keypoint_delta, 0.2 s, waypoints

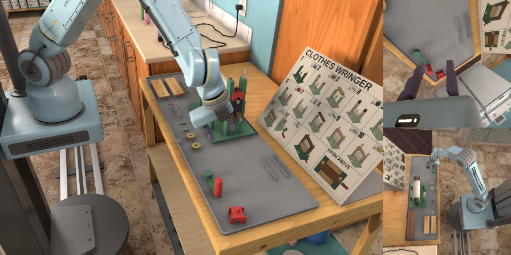R 102 477 665, 41 91 8, 90 -42 14, 47. Base. Camera 644, 0 58 81, 100 -1 0

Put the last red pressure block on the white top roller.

R499521470507499476495502518 B500500500
